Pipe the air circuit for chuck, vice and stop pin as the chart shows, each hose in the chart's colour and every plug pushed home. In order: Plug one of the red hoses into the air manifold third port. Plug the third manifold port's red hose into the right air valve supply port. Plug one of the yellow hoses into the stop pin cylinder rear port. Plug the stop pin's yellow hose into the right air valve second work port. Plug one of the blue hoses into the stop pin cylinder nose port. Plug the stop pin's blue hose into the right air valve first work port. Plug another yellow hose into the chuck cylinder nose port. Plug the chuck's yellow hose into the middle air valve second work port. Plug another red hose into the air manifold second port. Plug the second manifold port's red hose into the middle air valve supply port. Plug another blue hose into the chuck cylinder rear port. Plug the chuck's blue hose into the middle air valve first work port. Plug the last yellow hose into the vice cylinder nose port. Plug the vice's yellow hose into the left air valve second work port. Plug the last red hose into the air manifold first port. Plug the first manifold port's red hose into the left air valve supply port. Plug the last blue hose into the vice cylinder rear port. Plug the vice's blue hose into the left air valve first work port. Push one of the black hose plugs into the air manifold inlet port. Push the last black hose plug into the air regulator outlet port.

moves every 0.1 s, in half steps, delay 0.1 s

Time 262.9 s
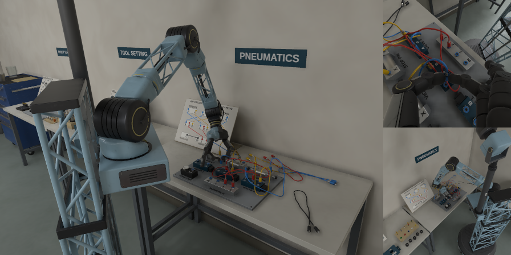C521 R525674572507574434401500489005t500485658i530593677m500512661r470593677e488524566

Rt500508496m500487493r500501500
Ri500501499
Ri500502499r500501499
hold
R498504506
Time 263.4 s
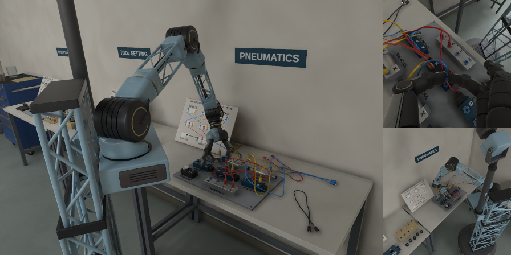C521 R525674572507575434401500489005t500485659i530594676m500512661r470593677e487524566

R498510514
R498520516
R500526508
R496522498
R490512490
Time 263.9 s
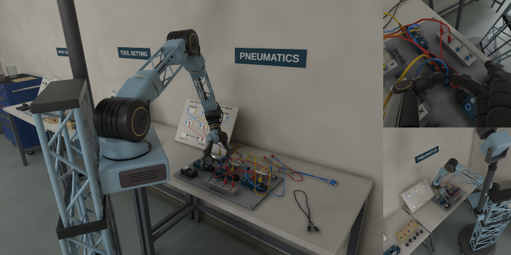C521 R525679574507575434401500489005t500485659i530594676m500512661r470594676e488528568

R490502492
hold
R504500502
R510500506
R510504506
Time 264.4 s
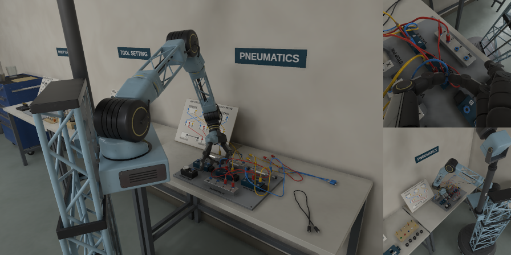C521 R524679574507575434401500489005t500485659i530594676m500512661r470594676e488528568

R506508504
hold
R500504502t500509494m500485491r500501500
Rt500511493m500483489
Rt500512492m500480488
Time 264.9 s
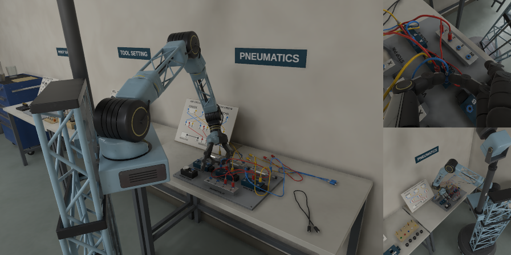C521 R525680574507575434401500489005t500485659i530594676m500512661r470595676e488530568

Rt500514491m500478486
Rt500516490m500475483
R500502504
R500502508
R498504512t500516489
R498506512
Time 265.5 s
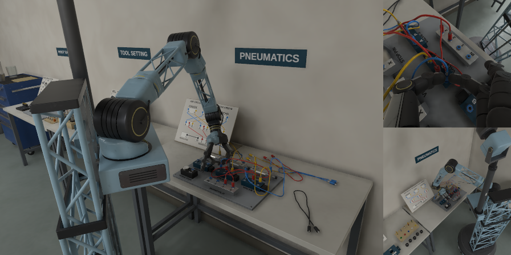C521 R525680575507575434401500489004t500485659i530594676m500512661r470595676e488530569

R500508506
R500510502
R500514500
R500518500
R500520498
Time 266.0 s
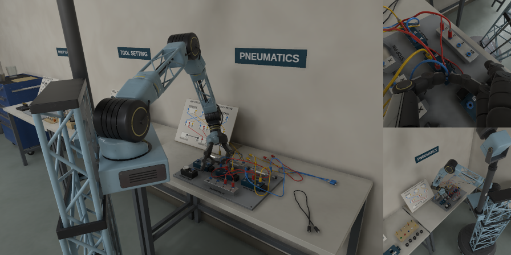C521 R525681576507575434401500489004t500485659i530594676m500512661r470595676e489532569

R500516498
hold
hold
hold
R500508496
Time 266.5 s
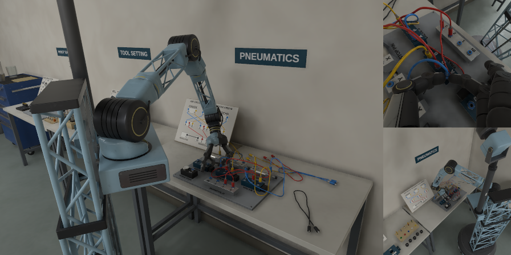C521 R525683576507575434401500489005t500485659i530594676m500513661r470595676e489533569

hold
hold
R500508496
R500510496
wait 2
R500506498
R500500498
R500498500
hold
Rt500513491i500499501m500479487r500498501
Rt500510494i500497502m500484491r500496502
Rt500508495i500498501m500487493r500497501
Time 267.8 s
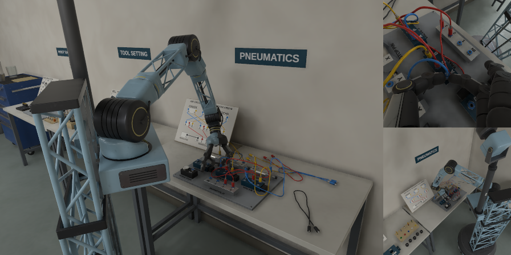C521 R525683576507575434401500489004t500485659i530594677m500512661r470594677e489533569

R500498498i500499500r500499500
Ri500501499r500501499
R500500498t500509494i500502499m500486492r500503499
R500506500t500511493m500483490
R502506500t500505497m500491496r500501500
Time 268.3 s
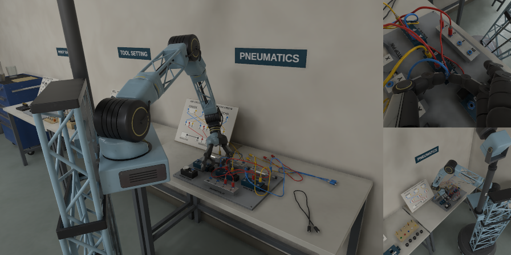C521 R525683576507575434401500489004t500485659i530593677m500512661r470594677e489533569

R502504500t500500501i500499500m500499500r500498501
Rt500499500m500501500
R502502498
R502494502t500498500m500501500r500499500
R500480510t500498500i500502499m500502500r500501499
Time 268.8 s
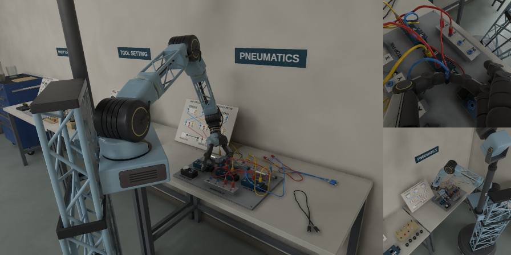C521 R525683576507575434401500489006t500484659i530592677m500514661r470593677e489533569

R500462518t500495500i500504499m500506500r500504498
R500444524t500494499i500514493m500507499r500516492
R512430526t500496499i500522488m500505499r500517491
R530418526i500522486m500502499r500520488
R536432518i500518488r500518487
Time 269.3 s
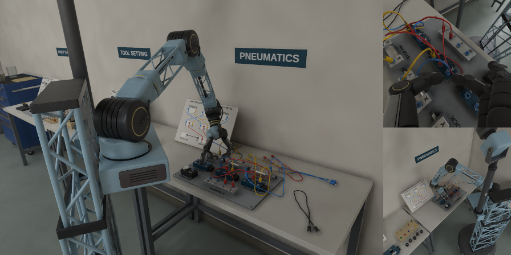C521 R527671582508575434401500489018t500479658i530609669m500520660r470607670e489525566

R522464510i500511491r500514490
Rr500509493
Ri500502498
Ri500505496
R504496500t500499500i500505496m500501500r500501499e496502504
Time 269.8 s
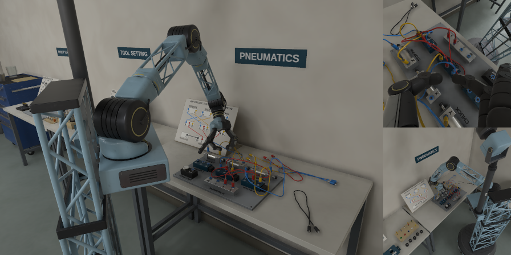C521 R530664584507575434401500489019t500478658i530620661m500520660r470624658e489523565

R522474508500504500500i500504496e504494496
R540452514500508500500e516492490
R546448514500520502500t500499500
R538460508502532502500i500504496
R528468508502540502500
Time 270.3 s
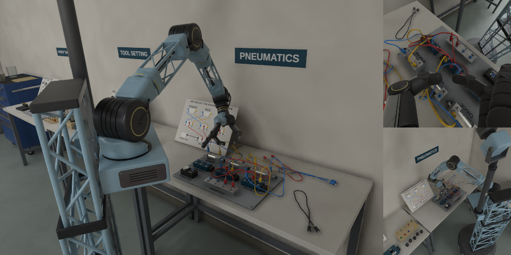C521 R537656586501575434400499499020t500477658i530621660m500521660r470624657e494522562

R524468508502542502500i500505496
R524472508500542502500i500505496
R526478510502542502500i500503497
R530486512502542502500
R534490512502542502500
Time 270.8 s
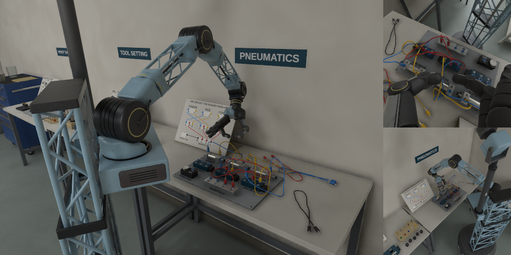C521 R543649589477576439406498534020t500477658i530624657m500521660r470624657e505526557

R536494514502542502500
R536496514502542502500i500503497
R534496514504542502500
R534496514504542502500e538526482
R534498514504540500500e538526484
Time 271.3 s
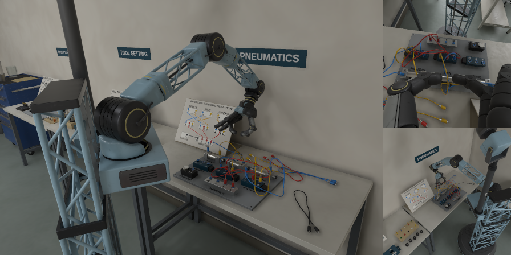C521 R552647593456577453424496565021t500477658i530622659m500521660r470624657e517533552

R534500514502540500500
R534502514504542500500
R534502514504542500500
R534502514504542500500
R532504514504540500500
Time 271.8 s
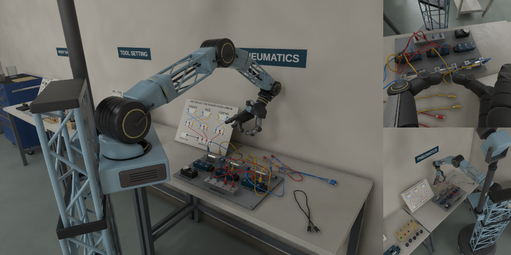C521 R560647597443577473452495587021t500477658i530622659m500521660r470624657e526538546

R534508512504542500500
R532510512504542500500
R530514512504542498500
R528516512504542498500
R526520510504542498500
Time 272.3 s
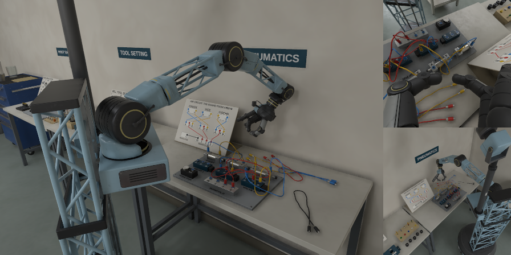C521 R568650601438578497486493599021t500477658i530622659m500521660r470624657e532540540

R524524508504542498500e514490482
R520528508504540498500
R514530506502540498500
R510534502502542498500
R508536500502542496500
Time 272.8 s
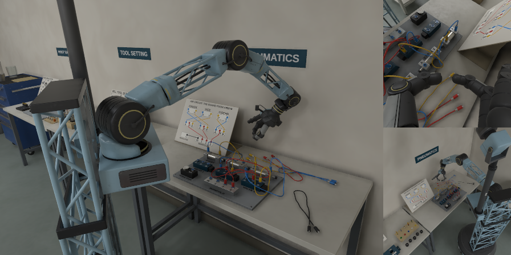C521 R573656604441578519521492597021t500477658i530622659m500521660r470624657e535537535

R504536498502542496500
R502534498502542496500
R502536496502542496500
R502536498502540496500e498474486
R500536498502540496500e498478490
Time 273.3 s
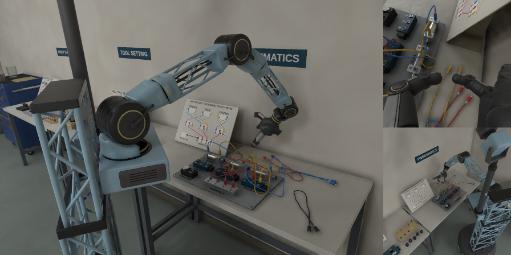C521 R575666604454579540554490583021t500477658i530622659m500521660r470624657e536531530

R498538498502540496500
R498536498500542496500
R500536498500540496500
R498540500500536496500
R498544500500530498500
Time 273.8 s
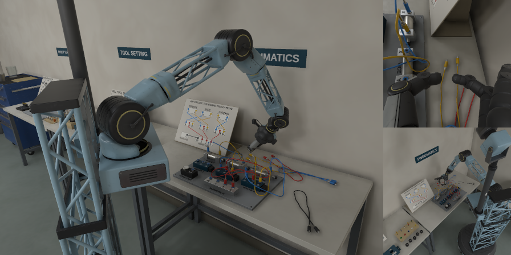C521 R575675605472580553580488559021t500477658i530622659m500521660r470624657e537528527

R500530498500518498500
hold
hold
hold
hold
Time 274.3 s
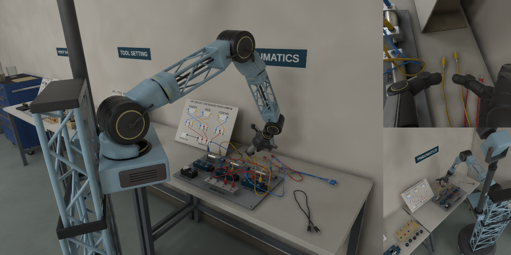C521 R575680605479580556585487551021t500477658i530622659m500521660r470624657e538529526

R490512514
R482522526500502500500
R474530536e494524524
R476528534e492522524
R478528532500502500500e494526522
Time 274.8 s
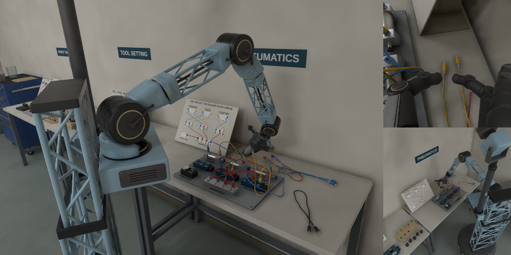C521 R571685611479580556586488550021t500477658i530622659m500521660r470624657e537533530

R480528532e496526518
R486532522e500526512
R494534508e506528506
R502528498e508522500
R502520498e506516498
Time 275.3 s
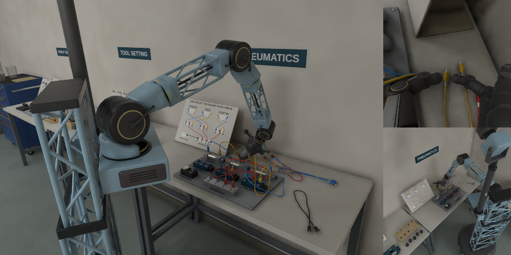C521 R568693615479580556586488549021t500477658i530622659m500521660r470624657e537540533

R500512500e504510498
R498506500e502506500
Re502500498
hold
hold
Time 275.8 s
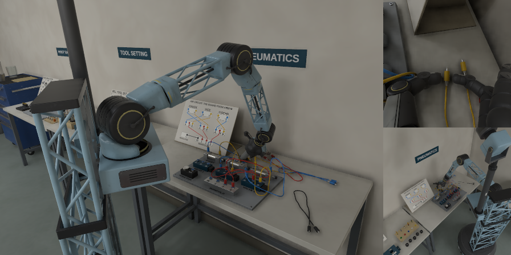C521 R568695615480580556586488549021t500477658i530622659m500521660r470624657e538541533

hold
R502506498
R504510498
hold
hold
hold
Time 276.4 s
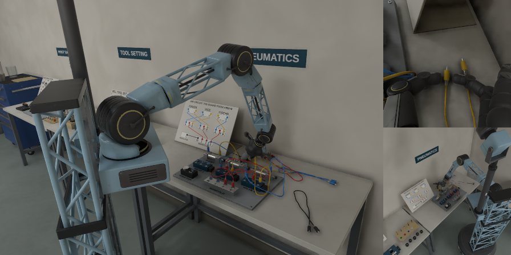C521 R569696615479580556586488549020t500477657i530622659m500521660r470624657e538542533

Rt500501501i500503497m500498500
Rt500504501m500495500
Rm500495500
Rt500504501i500503497m500495500
Rt500503500m500495500
Rt500503500m500495500
Rt500503500m500495500
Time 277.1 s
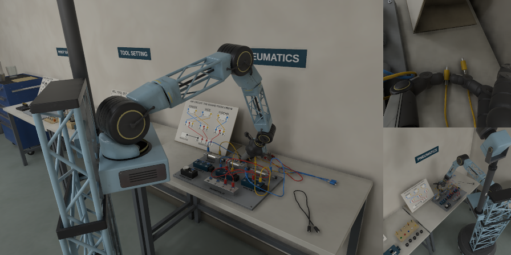C521 R569696615479580556586488549009t500482658i530621660m500514660r470624657e538542533

Rt500503500m500495500
Rt500501499i500503497m500495497
Rt500503498i500501499m500493496r500496503
Rt500504498i500499500m500492496r500493506
R498496500t500505498m500492496
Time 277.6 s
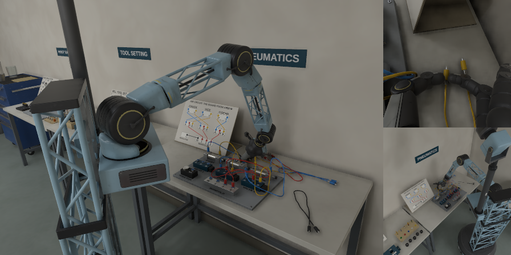C521 R569696615479580556586488549005t500483657i530620661m500512660r470622659e538542533

R500488500i500500499m500491495r500494505
R500478500t500506497i500502499m500490494r500494505
R500472498i500501499m500489494r500493505e492476500
R500462500t500507497i500499501r500492505e490468498
R500454500t500507496i500496503m500488493r500493505e486460498
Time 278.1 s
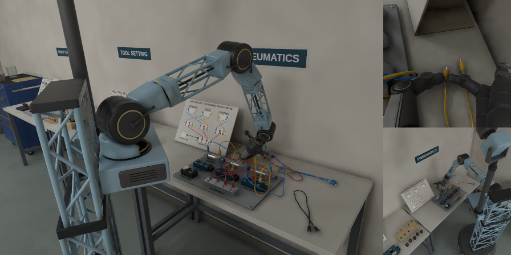C521 R569691615480580556586487549005t500483658i530616665m500511661r470613666e537537532

R500444500i500492505r500492505e484454496
R500440498i500494504m500487493r500492505e482452496
R500460498500500500500i500495503e488468498
R500484500i500493504r500495503e494486500
Rt500508496m500486492r500496502
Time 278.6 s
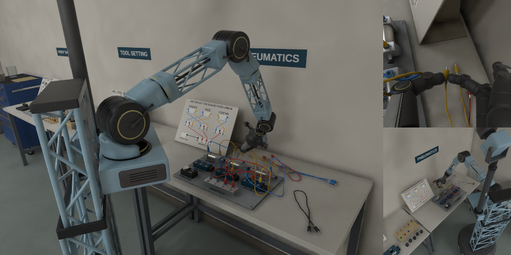C521 R569680615480580556586487549005t500483658i530608670m500511661r470602673e534529532

R500500500i500494503m500487493
Ri500495502
Ri500495502r500498501
Ri500495502r500498501
R494480498500504494500i500496502m500487492
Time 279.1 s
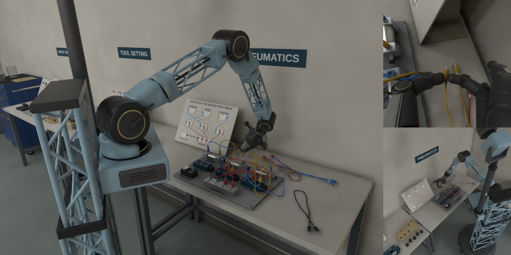C521 R569680615480580556586487549005t500483658i530598675m500511661r470598675e534529532

R486444496498510482500
R474414492494514472500t500509495i500498501m500486491r500499500e450388480
R462404486490514466500t500510495m500483490e434378480
R458410484486512464500t500512493m500481488r500499500e430386480
R458414484482508466500t500513492m500479486r500499500e436400474
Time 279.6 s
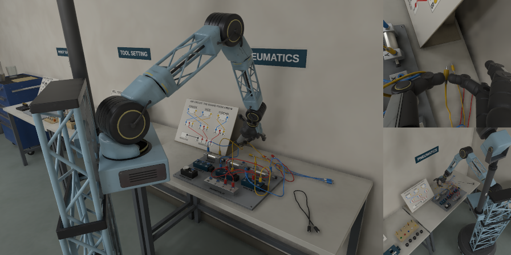C521 R564664613501584554586472542005t500483658i530595676m500511661r470596676e524505526

R454418482480506468500t500515491m500476484e450416464
R452418476478506468500t500516490m500475483e440420472
R450422464474508468500e414420496
R446430454470506472500m500474482e404426508
R448446444466506476500
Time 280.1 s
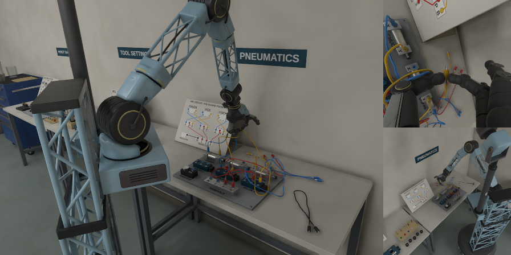C521 R553643606528589537579457543004t500484659i530595676m500511661r470595676e507484520

R460466432462506482500
R468486426460508486500
R474502430458508490500
R488518438458510492500
R504536450458512496500
